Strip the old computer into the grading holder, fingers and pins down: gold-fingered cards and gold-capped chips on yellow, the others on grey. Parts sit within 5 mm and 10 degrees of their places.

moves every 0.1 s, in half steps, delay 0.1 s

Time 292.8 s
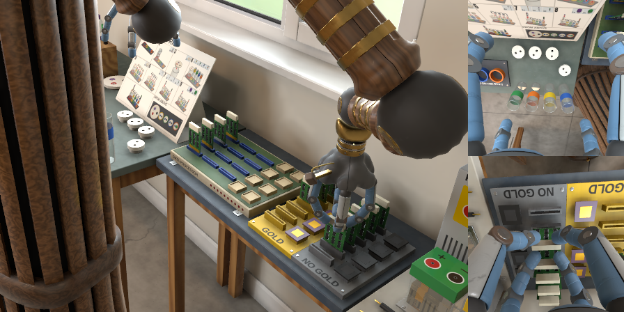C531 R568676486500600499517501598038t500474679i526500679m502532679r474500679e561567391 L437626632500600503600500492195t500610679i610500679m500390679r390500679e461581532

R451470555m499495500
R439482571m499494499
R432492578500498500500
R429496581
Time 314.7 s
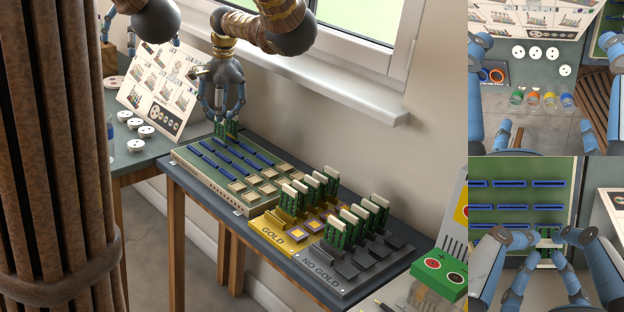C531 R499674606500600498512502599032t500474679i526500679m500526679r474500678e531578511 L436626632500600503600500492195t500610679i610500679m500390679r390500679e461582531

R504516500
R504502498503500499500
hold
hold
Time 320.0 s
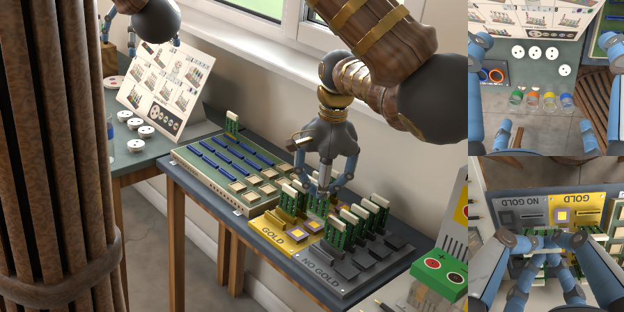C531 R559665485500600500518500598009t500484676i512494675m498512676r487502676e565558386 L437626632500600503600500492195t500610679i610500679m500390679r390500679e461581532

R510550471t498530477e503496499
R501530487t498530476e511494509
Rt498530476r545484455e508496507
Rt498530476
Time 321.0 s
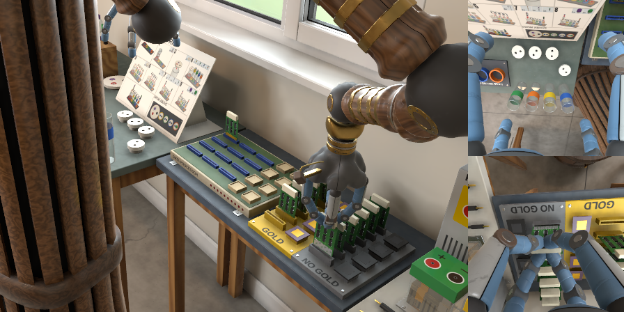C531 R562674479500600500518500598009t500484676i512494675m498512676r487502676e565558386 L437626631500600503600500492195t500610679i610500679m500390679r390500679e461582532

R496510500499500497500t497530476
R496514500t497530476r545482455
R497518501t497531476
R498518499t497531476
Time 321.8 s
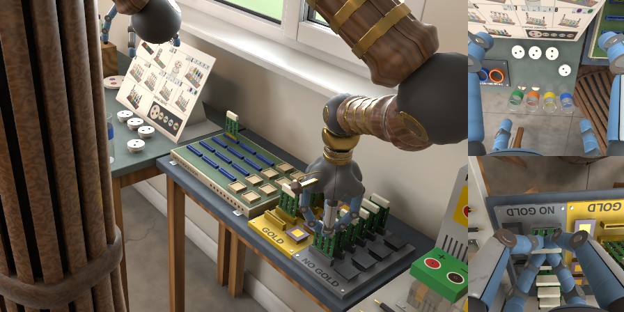C531 R562681480501600500518500598009t500484676i512494675m498512676r487502676e564561388 L437626632500600503600500492195t500610679i610500679m500390679r390500679e461582532

Rt497531476
Rt496531476
Rt496531476
Rt498520487i471512478m502469477r534487473
Rt500504498i495503498m500494497r506497497
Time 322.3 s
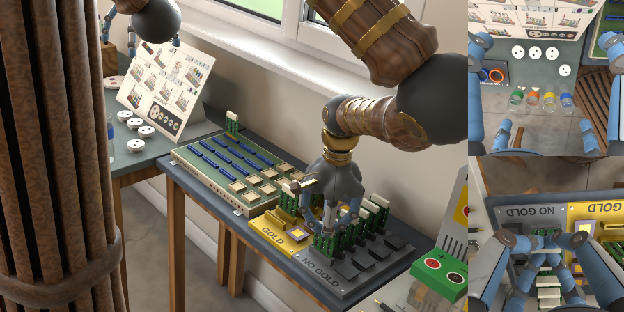C531 R561681480502600500518500598009t500484676i512494675m498512676r487502676e564561388 L437626632500600503600500492195t500610679i610500679m500390679r390500679e461582532

Rt500499500i501500500m500501500r499500500
Rt500499500m500501500
Rt500499499i502501499m501501499r499499499
Rt500499499i502501500m501501499r499499499
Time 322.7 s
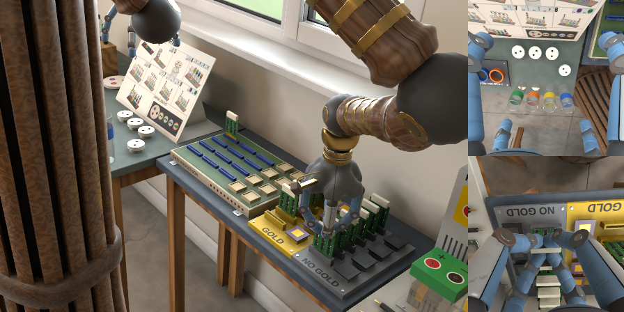C531 R561681480502600500518500598015t500481677i514493675m497515677r485503677e564561388 L437626632500600503600500492195t500610679i610500679m500390679r390500679e461582532

Rt500499499
Ri502502500
R497490501t500498500i503502500m501502500r498498500
R496468502t500498500
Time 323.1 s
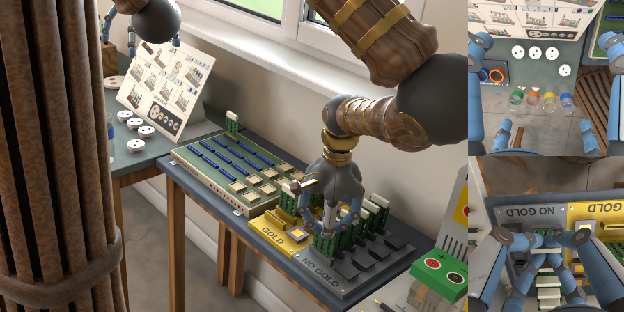C531 R561681480502600500518500598017t500480676i516494675m498516676r484503676e564561388 L437626632500600503600500492195t500610679i610500679m500390679r390500679e461582532

R492454514t500498500i502501500r498499500
R482456538t500501500m500501500
R474468564t500501501i503501501m500504501r496500501
R466482585t500499502i505503503m501506502r494499502
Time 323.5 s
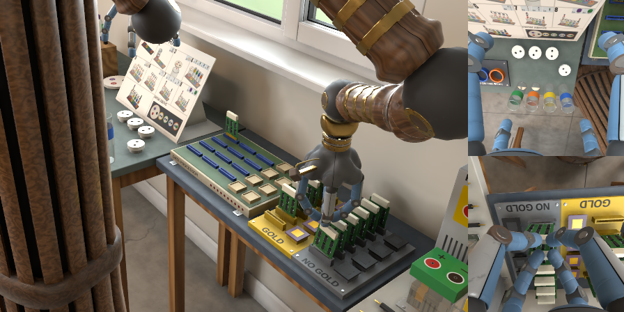C531 R560673484502600500518500598020t500478676i518495675m499517676r482501676e566560389 L437625631500600504600500492195t500610679i610500679m500390679r390500679e461582532

R460492595t500497502i506503503m501506502r494499502
R459496597500498500500t500497502i505503503m501505502
R460496595t500497501
R458494594
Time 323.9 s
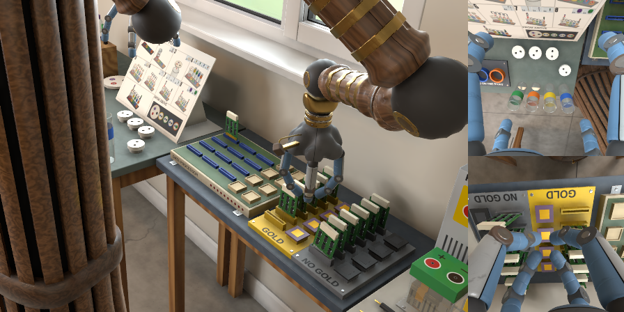C531 R552671504501600499517500599028t500476678i524498678m499524678r476501678e568569407 L437626632500600503600500492195t500610679i610500679m500390679r390500679e461582532

R461494593i501501500
R460494595503498499500r499499500
R460496595
R460496595501498498500
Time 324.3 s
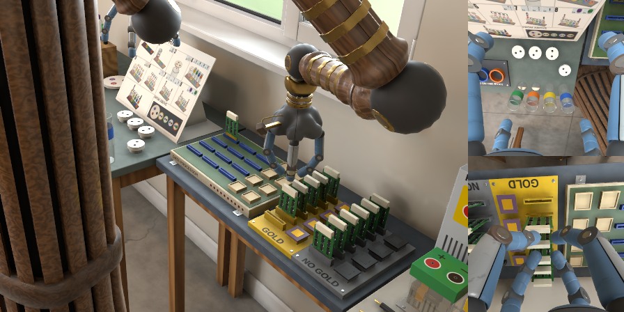C531 R543670528501600500516500599031t500474678i525500679m500525679r475500678e566579432 L437626632500600504600500492195t500610679i610500679m500390679r390500679e461582531

R460494595500498500500
R460494595502498501500
R461496593503498499500e482508596
R459496592e483502599
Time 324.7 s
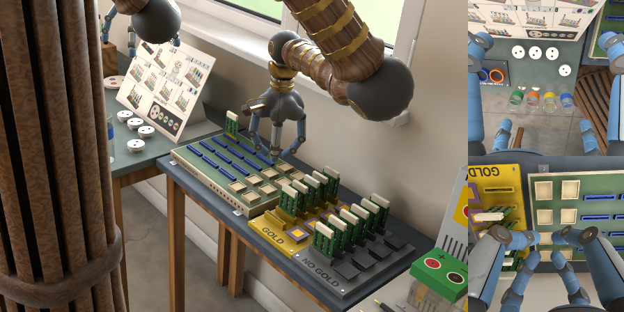C531 R534669550500600499515501599031t500474678i525500679m500525679r475500678e562583454 L437626632500600504600500492195t500610679i610500679m500390679r390500679e461582531

R460494595503498499500
R460494595
R460494595503498499500
R462494596e471480599
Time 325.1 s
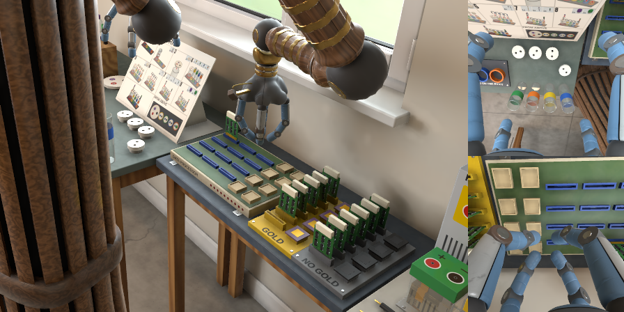C531 R526669571500600498514501599031t500474678i525500679m500525679r475500678e556582477 L437626632500600504600500492195t500610679i610500679m500390679r390500679e461582531

R462494596504498500500e470474601
R462494596e465472598
R462494596e456470597
R464494595e449466598
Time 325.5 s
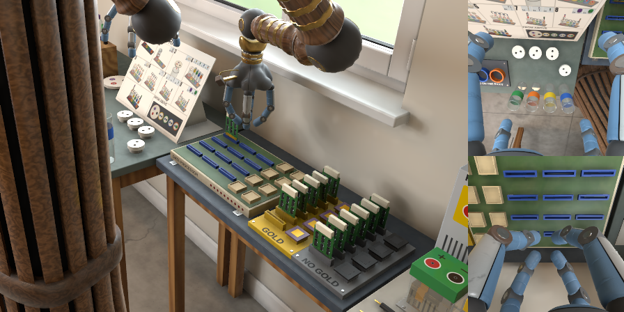C531 R518668590500600499512501599031t500474678i525500679m500525679r475500678e551578493 L437626632500600504600500492195t500610679i610500679m500390679r390500679e461582531

R465500591e443466592
R470514578
R480526558503498499500
R492534530
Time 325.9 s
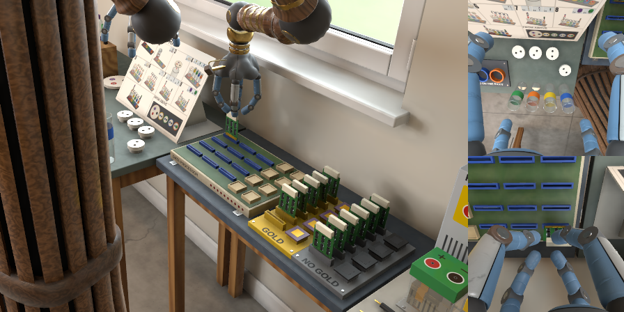C531 R510670610500600499512501599031t500474678i525500679m500525679r475500678e538571514 L437626632500600503600500492195t500610679i610500679m500390679r390500679e461582531

R500532507
R504516498
R504502498
hold
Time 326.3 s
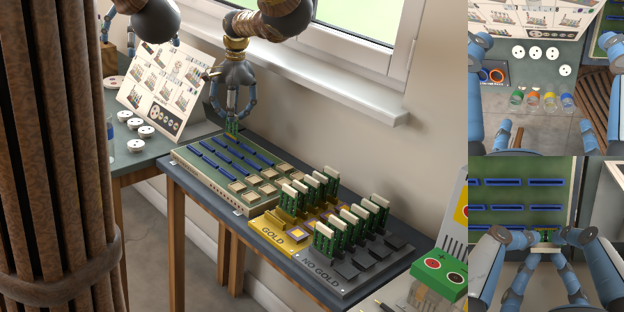C531 R509676614500600499512501599032t500474678i525500679m500525679r475500678e531571518 L436626632500600503600500492195t500610679i610500679m500390679r390500679e461582531

hold
Rt500504501i496500501m500495500r503500501
Rr504500501
Rt500505500i495500500m500494500r505500500
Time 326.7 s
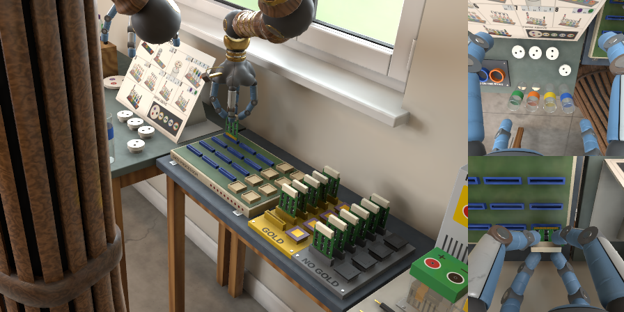C531 R509677614500600500512500599030t500475679i525500679m500524679r475500679e532571518 L437626632500600503600500492195t500610679i610500679m500390679r390500679e461582531

Rt500506499i493500499m500494499r506500499
Rt500506499i494500499m500494499r506500499
Rt500500499i499500500m500494500r505500500
Rt500504498i494500497m500495497r505500498
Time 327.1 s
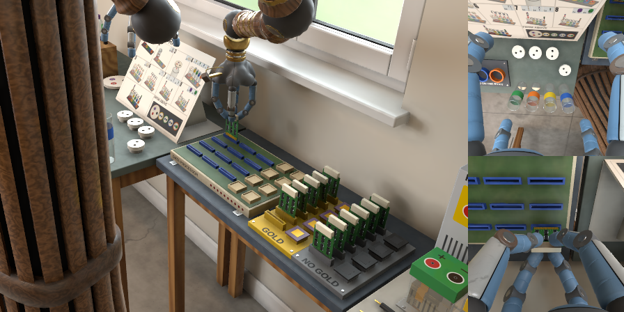C531 R509677614500600500512500599018t500480679i520500680m500518679r481500679e532571518 L436626632500600503600500492195t500610679i610500679m500390679r390500679e461582531

Rt500519488i472500482m501474482r525500483
Rt500530481i459501469m501462470r537500471
Ri462502472m502465473r534498474
R501492498t500529479i464505471m503461468r537497470
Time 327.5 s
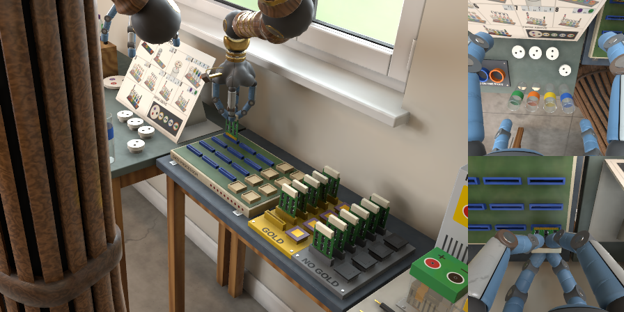C531 R509677614500600500512500599011t500484677i513496676m498514677r486502676e531571518 L437626632500600503600500492195t500610679i610500679m500390679r390500679e461582531

R501484498t500532476i461506466m504457463r541496465
R501476498t500535473i457506461m504454457r544495460
R501470498
R502468489t500532475i459507464m504455459r543493462
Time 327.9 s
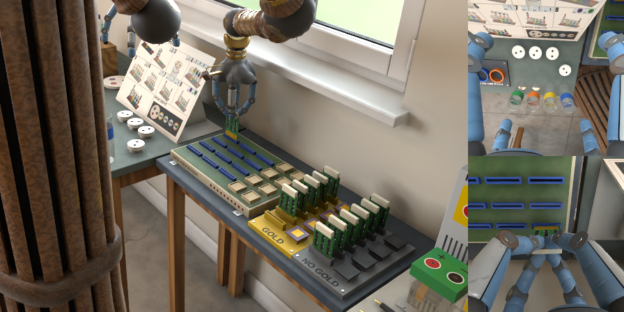C531 R509674614500600500512500599009t500485677i512496676m498513677r487504676e534570517 L437626632500600503600500492195t500610679i610500679m500390679r390500679e461582531

R507462469t500527480i464508471m504460467r537492469
R513464443t500525482i468509475m504463471r534491473e552512452
R521474417t500529479i463509470m504459465r538491468e561520429
R527480400500502500500t500532476i459510465m504455460r542491463e558528414
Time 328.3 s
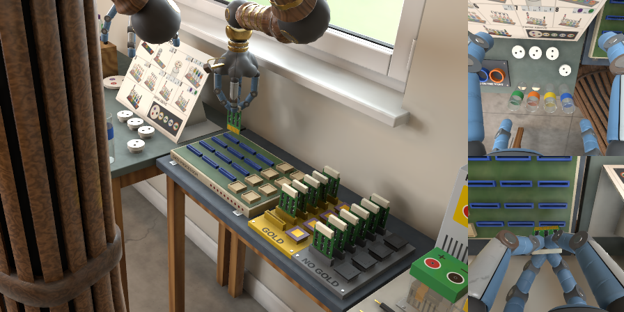C531 R511666606500600501512499599009t500485677i512496676m498514677r487503676e545573505 L436626632501600503600500492195t500610679i610500679m500390679r390500679e461582531

R528484394t500533474i458510462m504454457r544491460e551530407
R527484395497502501500e542528406
R526486394i458511462r544490460e536524408
R526486394497502501500e532518407
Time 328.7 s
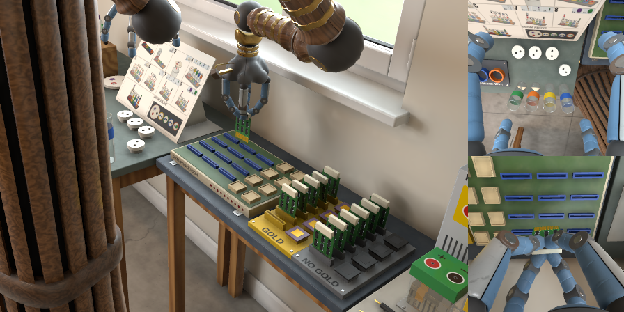C531 R518662583500600502513498599009t500485677i512496676m498513677r487503676e555580482 L437626632500600503600500492195t500610679i610500679m500390679r390500679e461582531

R525486396e527514407
R526484397496502500500t499533474i458512463r544489460e526508409
R527484395496504500500e524504409
R527484395t499533474i458513463r544488460e523498407
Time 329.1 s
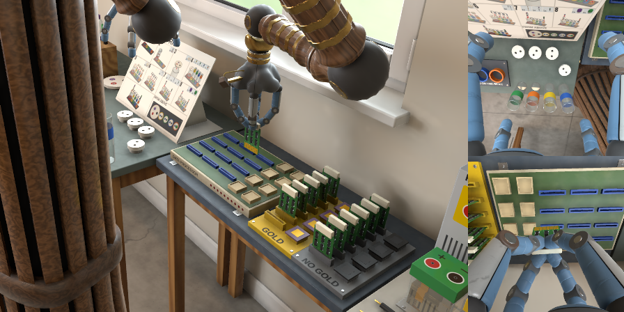C531 R524659560500600501515498599009t500485677i512496676m498513677r487503676e561583459 L437626632500600503600500492195t500610679i610500679m500390679r390500679e461582531

R526486394497502501500e523490407
R527486395t499533474i458514462m504454456r544487459
R526484397496502500500
R525492399
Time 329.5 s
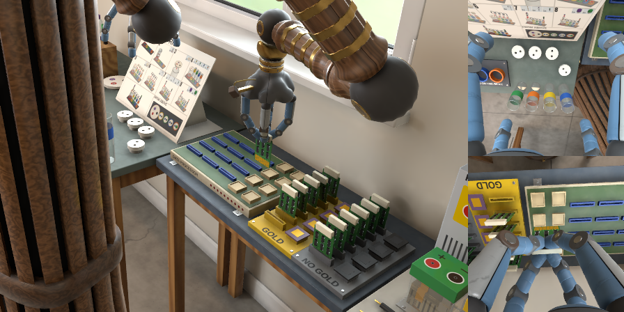C531 R530655537500600502516498599009t500485677i512496676m498513676r487503676e566580435 L437626632500600503600500492195t500610679i610500679m500390679r390500679e461582531

R524512400497502501500t499533474i458515463r544486459
R523538411
R516566430t499532474i460517464m505455458r543485460
R511578451t499532475i460517465m505455459r542484461
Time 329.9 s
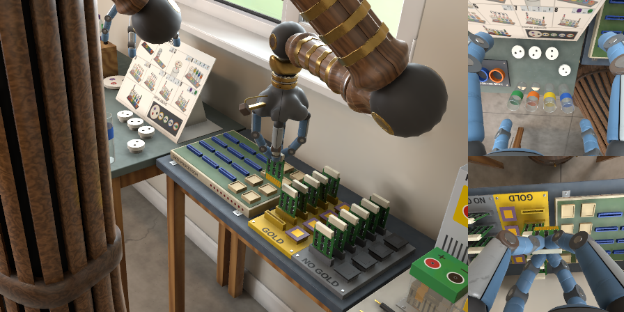C531 R535659519500600501518499598009t500485677i512496676m498513676r487503676e567576419 L437625631500600503600500492195t500610679i610500679m500390679r390500679e461582532

R506568471t499533473i459517462m505454456r544484458
R502546485t499533473
R499520495t499533474i459518463
Rt499532475i460519464m506454458r543483460
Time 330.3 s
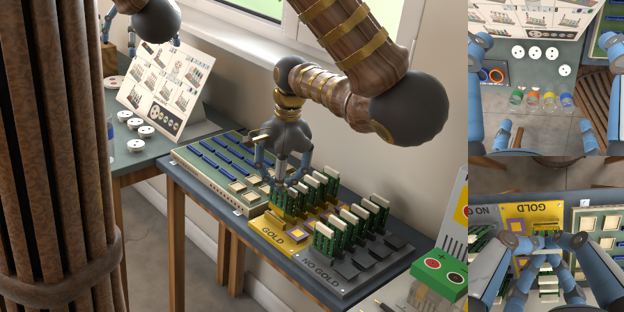C531 R537674511500600500517500598009t500485676i512497676m498513676r487503676e564577414 L437626632500600503600500492195t500610679i610500679m500390679r390500679e461582532

Rt499529478i464520469m506458463r539481465
R498498499t499525483i470522476m507464471r533479472
R498500499t499524483i471521477m507465472r532479473
R497502498t499524483
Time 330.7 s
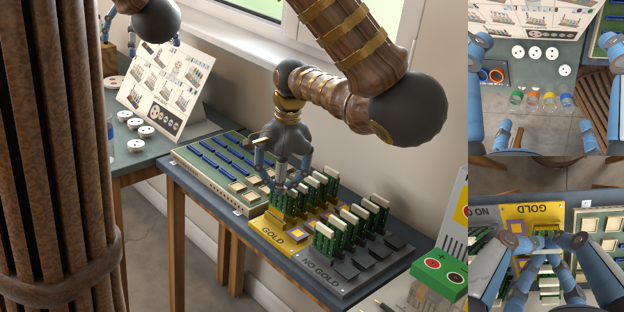C531 R537674511500600500517500598009t500485677i513497676m498514677r486503676e564577414 L437626632500600503600500492195t500610679i610500679m500390679r390500679e461582532

R496506500499498497500t499525483r533480473
R496512500t498525483
R498516499t498525483m508464472
R498518499t498525483
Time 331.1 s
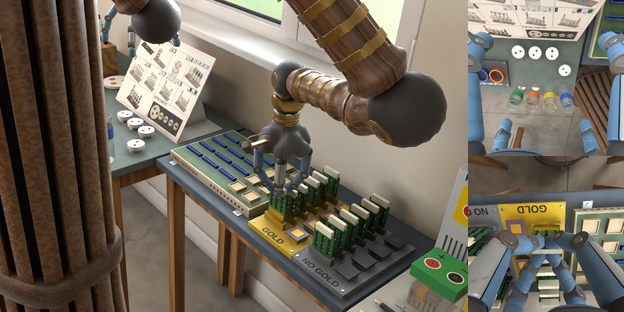C531 R537677511501600500517500599010t500485677i513497676m498514677r486502676e564577415 L437626632500600503600500492195t500610679i610500679m500390679r390500679e461582532

R498520499t498528480i467522473m508460467r537480468
R498516499t498531476i462521467m507457461r541481462
R498512499t498534472i459520462m507453455r545481456
Rt498534473i459521463r545481457
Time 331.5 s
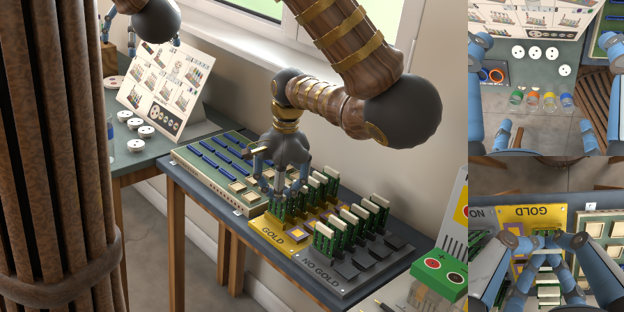C531 R537681511501600500516500599009t500485677i512497676m498513677r486502676e563578416 L437626632500600503600500492195t500610679i610500679m500390679r390500679e461582532

Rt498534473
Rt498534473
Rt498534473
Rt499522485i471514478m504468476r532487474
Rt500504498i495503497m501494497r506497497
Rt500499500i501500500m500501500r499500500
Rt500499500i501501500r499500500
Rt500499499i502501499m501501499r499499499
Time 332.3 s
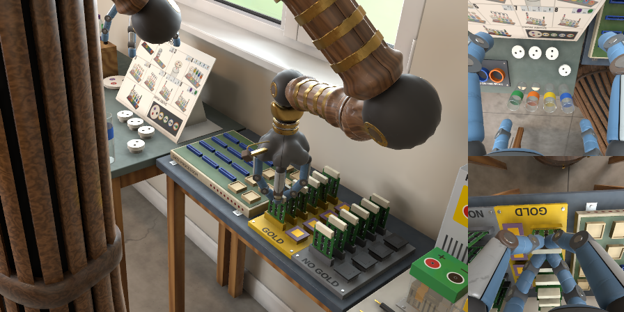C531 R537681511501600500516500599013t500483677i513496676m497515677r485503677e563578415 L437626632500600503600500492195t500610679i610500679m500390679r390500679e461582532

Rt500498499i502501500m501501499r499499499
Rt500497499i504502500m501503499r497498499
Rt500497500m501503500r497498500
Ri503502500
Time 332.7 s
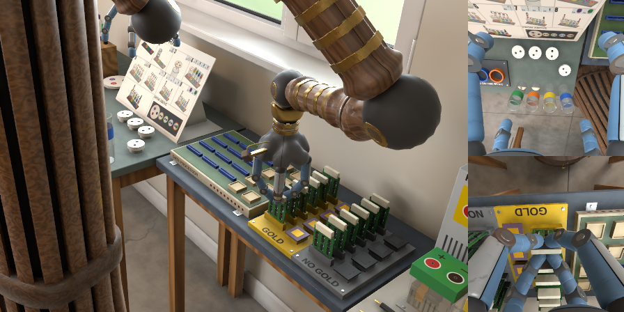C531 R537681511501600500517500599018t500480676i517496676m497517676r482503676e563579415 L437626632500600503600500492195t500610679i610500679m500390679r390500679e461582532

Rt500501500
R498490499i500500501m501502501
R498466499i499499500r501500500
R504442498t500494501i507501501m501508501r494500501
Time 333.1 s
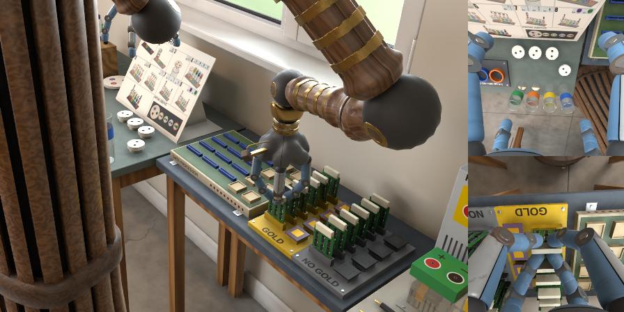C531 R537680511501600500517500599020t500480676i519497676m498519677r481502676e564578415 L437626632500600503600500492195t500610679i610500679m500390679r390500679e461582532

R518426492t500487502i514502502m501514502r487499502
R539420486500498500500t500481502i520502502m501519502r481498502
R563430477499496502500t500483501i519502502m501517501r482498502
R579440473499496502500m501512500r487499501
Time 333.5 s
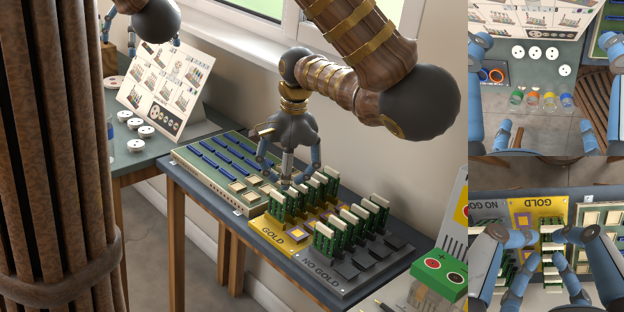C531 R542665509501600500516500599044t500468678i530499678m499531678r470501678e568572411 L437626632500600503600500492195t500610679i610500679m500390679r390500679e461582532

R586442469500496500500t500495500
R577446472500496500500
R563456477
R541470485500498500500
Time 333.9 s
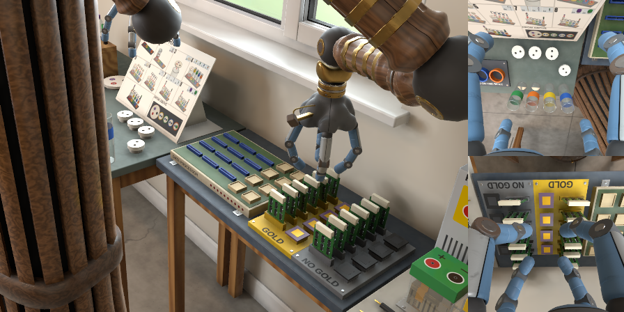C531 R562652502500600500513500599067t500457679i543500679m500543678r457500679e575557401 L437625631500600503600500492195t500610679i610500679m500390679r390500679e461582532

R518486492
hold
hold
hold
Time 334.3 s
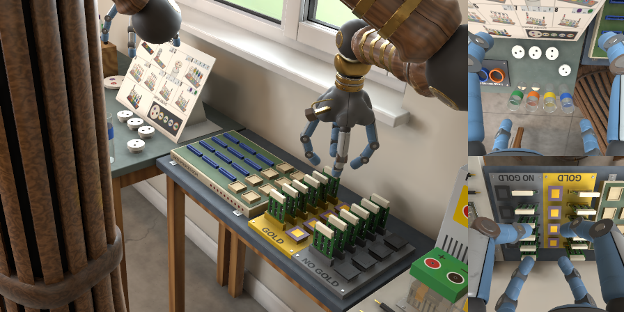C531 R566649501500600500512500599067t500457679i543500679m500543678r457500679e575555399 L437626632500600503600500492195t500610679i610500679m500390679r390500679e461582532

hold
R494498499
hold
hold
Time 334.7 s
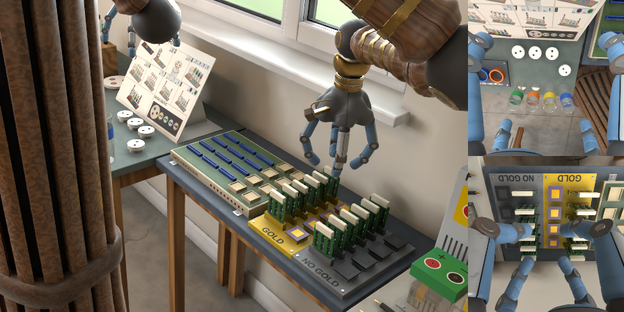C531 R565649501500600500512500599067t500457679i543500679m500543678r457500679e575555399 L437626632500600503600500492195t500610679i610500679m500390679r390500679e461582532

hold
hold
hold
hold
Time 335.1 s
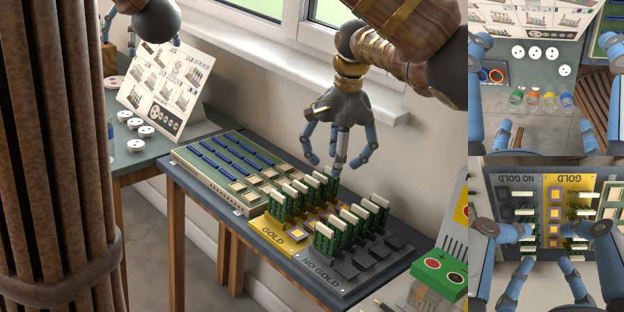C531 R565649501500600500512500599067t500457679i543500679m500543678r457500679e575555399 L437626632500600503600500492195t500610679i610500679m500390679r390500679e461582532

hold
hold
hold
hold
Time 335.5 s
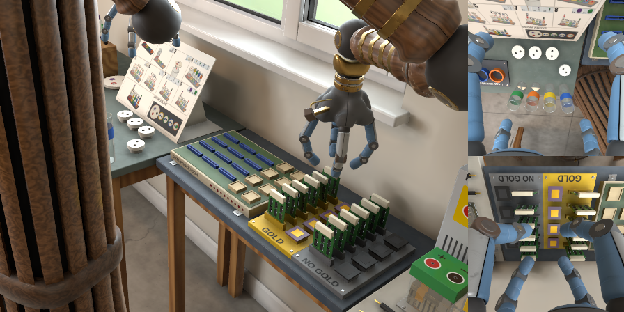C531 R565649501500600500512500599067t500457679i543500679m500543678r457500679e575555399 L437626632500600503600500492195t500610679i610500679m500390679r390500679e461582532

done
